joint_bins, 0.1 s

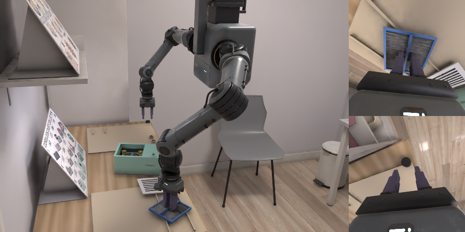R joints 76 89 -123 105 -43 -11 21, 252 -518 877, 0 0 -100, -99 16 0, 42. L joints 73 67 -121 108 -47 -20 -20, 318 380 858, 0 1 -100, 57 -82 0, 20. Torso joints 633. Base. Camera 582 1425 1653, -24 -90 -36, -97 24 2

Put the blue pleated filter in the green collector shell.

128 128 128 128 128 128 128 113 128 128 128 128 128 128 128 1 128 128 128 128
